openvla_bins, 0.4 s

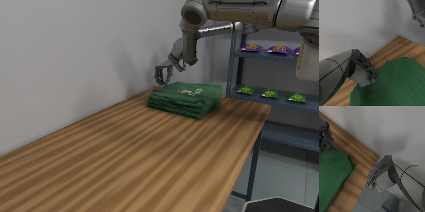R 142 -229 1505, 29 94 17, -81 15 57, 8, tips 17 39 134, 24 63 136, 6 63 135, -11 63 131. L 27 -131 1366, -1 93 37, 86 20 -48, 6, tips 17 -39 134, 24 -61 136, 7 -62 135, -11 -61 132. Base. Camera 475, 0 -93 -36

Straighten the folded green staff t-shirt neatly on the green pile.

108 136 114 127 121 123 34 128 126 128 128 131 128 128 130 128 128 130 128 110 123 108 113 147 111 31 128 130 128 128 125 128 128 126 128 128 125 128 128 128 128
